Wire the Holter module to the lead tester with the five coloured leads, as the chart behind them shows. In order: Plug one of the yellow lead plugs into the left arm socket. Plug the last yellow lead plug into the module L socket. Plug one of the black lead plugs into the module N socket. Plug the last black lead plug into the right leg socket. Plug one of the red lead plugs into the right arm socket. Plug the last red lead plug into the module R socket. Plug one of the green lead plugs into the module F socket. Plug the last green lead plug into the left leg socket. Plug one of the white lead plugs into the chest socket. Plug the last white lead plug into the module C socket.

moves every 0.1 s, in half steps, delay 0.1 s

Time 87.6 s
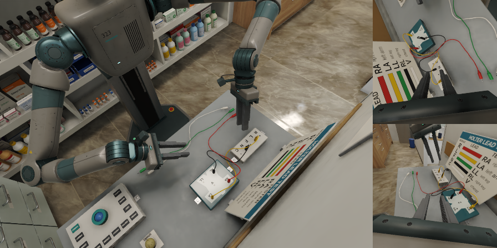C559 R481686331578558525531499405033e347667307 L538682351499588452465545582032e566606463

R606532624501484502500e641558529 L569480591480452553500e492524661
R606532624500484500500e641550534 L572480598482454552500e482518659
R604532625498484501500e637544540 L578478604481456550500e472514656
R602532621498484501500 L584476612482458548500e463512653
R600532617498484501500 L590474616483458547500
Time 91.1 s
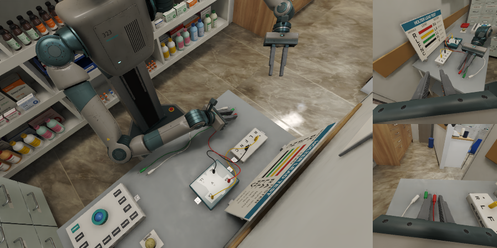C559 R536715386569559542552500414022e409689335 L579671405485557420402500518032e549611532

R501504502
hold
hold
hold
R497498499500500500478
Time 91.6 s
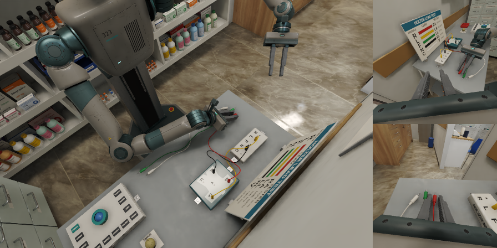C559 R537717386569559541552500414022e409689336 L579671405485557419402500518032e549611532

hold
hold
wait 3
R496488500497496499500
R492474497493494499500
R487450496485488501500
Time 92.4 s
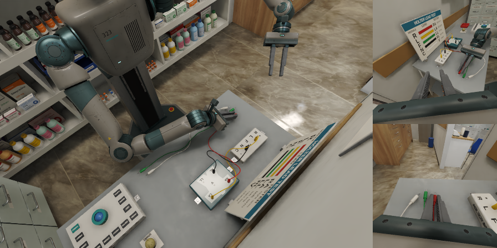C559 R537717386569559542552500414011e409689336 L579671405485557419402500518032e549611532

R482432491477482503500
R485424488469474505500
R489428483462468506500
R498444479456462507500
R509460473450460507500
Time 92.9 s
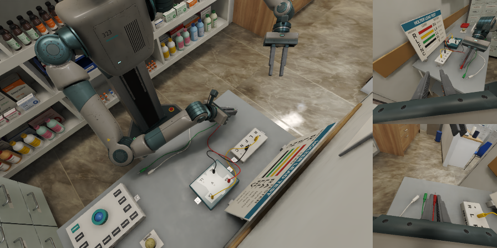C559 R535705384563567540563487423011e415679327 L579671405485557419402500518032e549611532

R516474469445456508500
R521480467443454507500
R522484464441454508500
R524486463441454508500
R524486463441454508500
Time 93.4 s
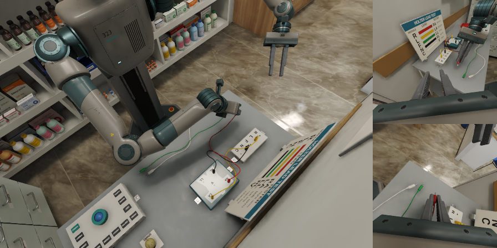C559 R538699378549582529583467455011e430659321 L579671405485557420402500518032e549611532

R524484463443454507500
R526484462443454507500
R527482460441456508500
R527482461441456508500
R527480461441456508500
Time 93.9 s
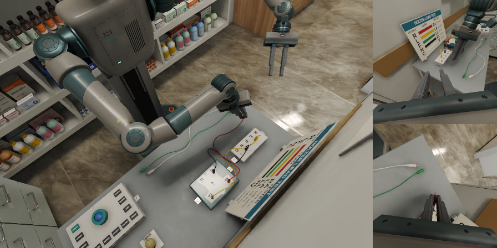C559 R544697371539592507592461499011e444642323 L579671405485557420402500518032e549611532

R527480461443454507500
R529478460443454507500
R530478462443454507500
R530478462441454508500
R530480462443456507500
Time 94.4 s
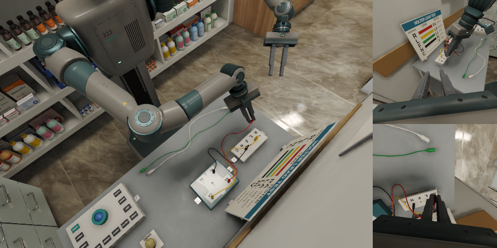C559 R551693363537591482587473542011e454628329 L579671405485557420402500518032e549611532

R530486462445458508500
R527506466455466505500
R525526469466474504500
R520548477480484501500
R513554482489492501500
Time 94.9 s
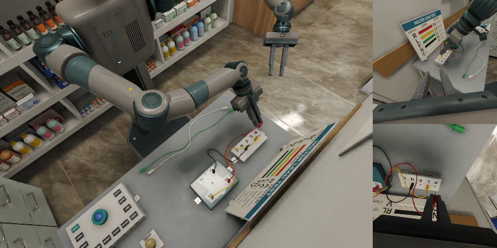C559 R557693356541583461572497570011e460621335 L579671405485557419402500518032e549611532

R506546490496496500500
R502528495
R499514498
hold
hold
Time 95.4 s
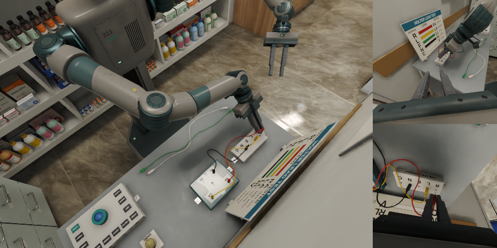C559 R560701353542581459569501572011e460625338 L579671405485557419402500518032e549611532

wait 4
R496500500
R496504500
R497508499
R497512499
R499512498
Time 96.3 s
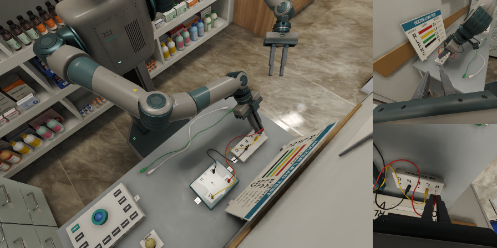C559 R560703353542581459569501572011e460626338 L579671405485557419402500518032e549611532

R501510497
R503510496
R501510497
R498512501
R496514502
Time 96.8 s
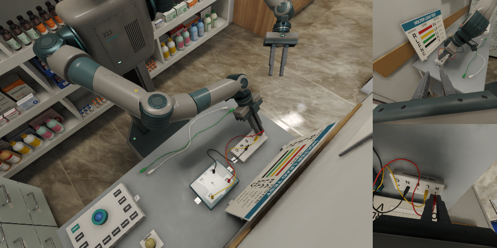C559 R560705353542581459569501572011e461628339 L579671405485557419402500518032e549611532

R497518499
R497518499
R497518499
R497520499
R497524499
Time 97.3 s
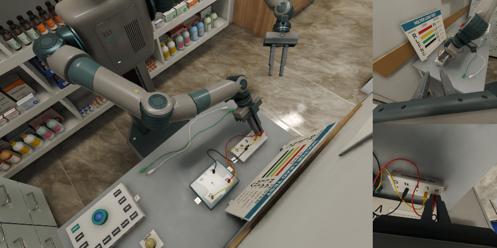C559 R560707353543580459569501572011e461629339 L579671405485557419402500518032e549611532

R497526499
R497520499
hold
hold
R497506499
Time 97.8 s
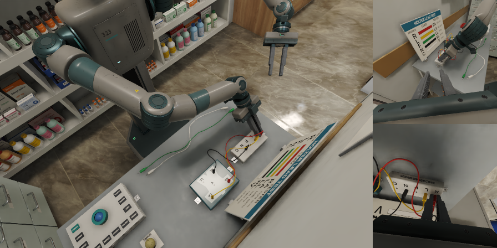C559 R560708353543580458569501572011e461630340 L579671405485557419402500518032e550611532

R497494499e497502499
R497492499
hold
hold
hold
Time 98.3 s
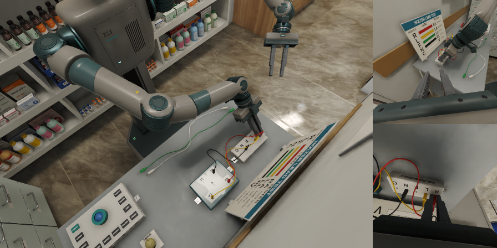C559 R560708353542581459569501572011e460630340 L579672405485557420402500518032e549611532

hold
hold
hold
R496494502499500498510
hold
R496496502
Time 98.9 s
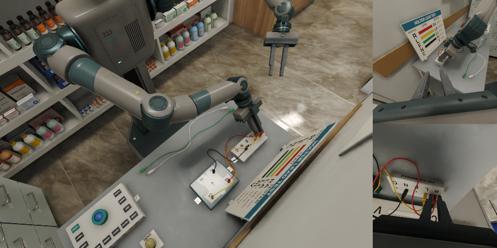C559 R560708353542581459569500572021e460630339 L579671405485557419402500518032e549611532

hold
hold
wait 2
R496498500
hold
hold
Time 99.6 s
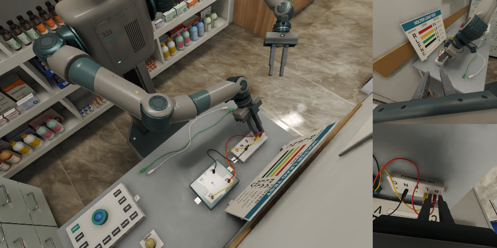C559 R560708353542581459569500572021e460630339 L579671405485557419402500518032e549611532

hold
R493490504
R488480511
R479460520
R468442530
R459428534504504500500
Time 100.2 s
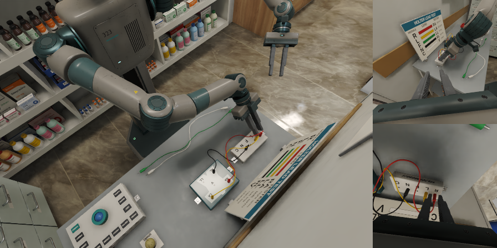C559 R558705355543581459569500572021e460629338 L579671405485557419402500518032e549611532

R453422540511508499506
R451426541521516498500
R450434539532524497505
R452446533544534498500
R453460531550540497500
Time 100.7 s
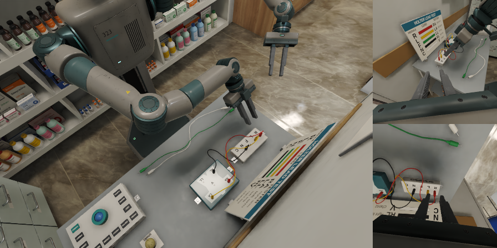C559 R549690362540585465575491565032e458621332 L579671405485557419402500518032e549611532

R454476528556544496500
R456490529559546497500
R456504529561546496500e456564466
R457514531561546496503
R457520531560546494500
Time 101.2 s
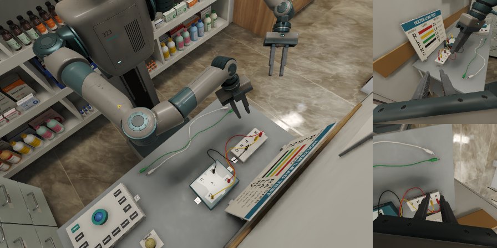C559 R541687368535593490590469531033e450627324 L579671405485557419402500518032e549611532

R459520530560546494500
R460520527560546494500
R461520529560546494500
R461518529558544495500
R461518529558544495500
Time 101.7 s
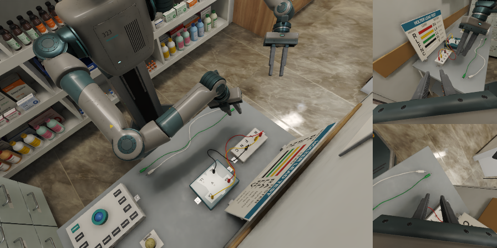C559 R533692374539590517592463486035e437643318 L579671405485557419402500518032e549611532

R463516528560546494500
R462516526560546494500
R464516525560546494500
R463516524560546494500
R465516524557544493500
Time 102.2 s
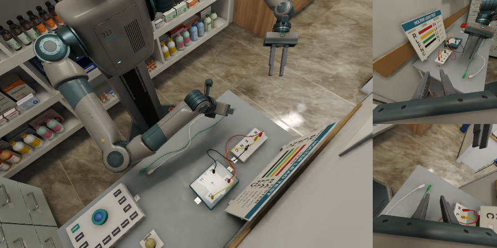C559 R526695379551578538579475444035e420663316 L579671405485557419402500518032e549611532

R469518523555542494500
R480526523546536494500
R494534523538528496500
R507542523525518496500
R517544520514510497500
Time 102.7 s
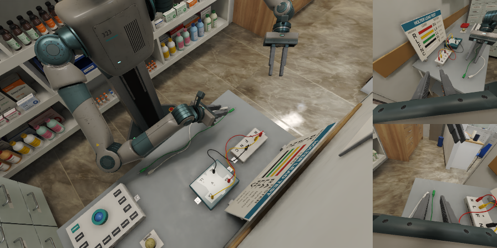C559 R522701384564561546561497421035e403681323 L579671405485557419402500518032e549611532

R518538518
R515528512502502499500
hold
R502506504
hold
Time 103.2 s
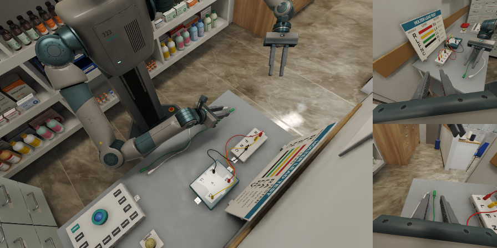C559 R525707387566559547558500419035e402686328 L579671405485557420402500518032e549611532

hold
hold
R508504507500500500493
R519512515500500500486
R535522525
R542530530
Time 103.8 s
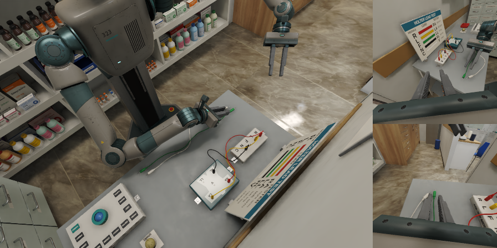C559 R527709388566559547559500419021e403687329 L579671405485557420402500518032e549611532

R542534530
R536534527
R525526519
R514520511
hold
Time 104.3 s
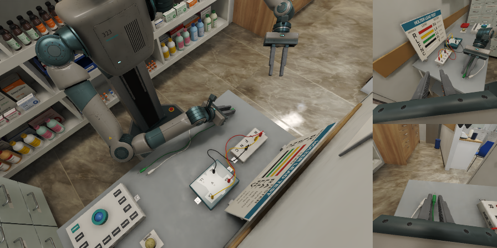C559 R535716394565559547559500419021e410689336 L579671405485557420402500518032e549611532

hold
hold
R497498499500500500480
hold
hold
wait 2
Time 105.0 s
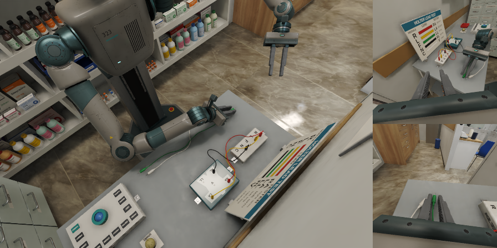C559 R535717394565559547559500419016e411689337 L579671405485557419402500518032e549611532

hold
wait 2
R496488500496498500500
R492474497491496500500
R486450494485490501500
R483430488477482503500
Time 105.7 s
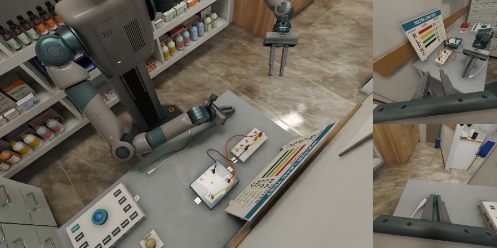C559 R535715394565560547559498419011e411688336 L579671405485557419402500518032e549611532

R483422480467474506500
R485426471459468507500
R493446461452462507500
R501462453445458508500
R507478443442456509500
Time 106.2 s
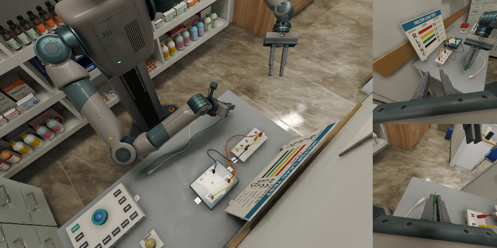C559 R533702389556572542572483433011e420674326 L579671405485557419402500518032e549611532

R509482439439456508500
R510484436437456509500
R512484436437454509500
R514484435437454509500
R514484435437454509500
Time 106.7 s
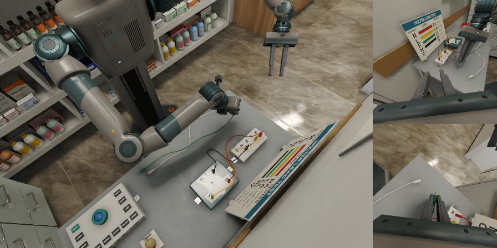C559 R535699377541588523589466470011e434653320 L579671405485557420402500518032e549611532

R513482433439456508500
R515480432439456508500
R515478432439454508500
R517478433437454509500
R517478433437454508500e537442519
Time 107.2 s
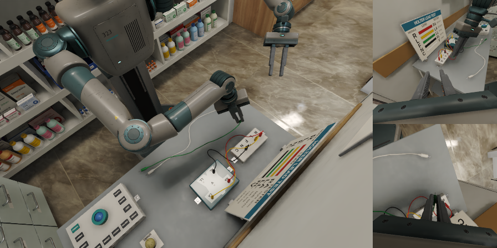C559 R539696364533594495594468515011e445635321 L579671405485557419402500518032e549611532

R518476435437456508500
R518478435439456508500
R520482438441458508500
R520500443452464507500
R520522452462472504500
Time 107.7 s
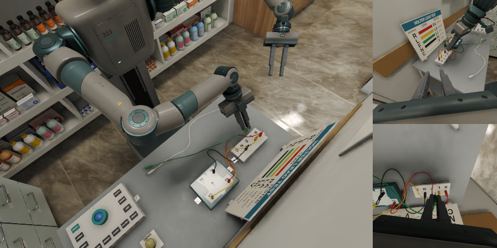C559 R544692351535587466584488554011e451623325 L579671405485557419402500518032e549611532

R518544464477482503500
R512556476487490502500
R506548486
R501532493497498499500
hold
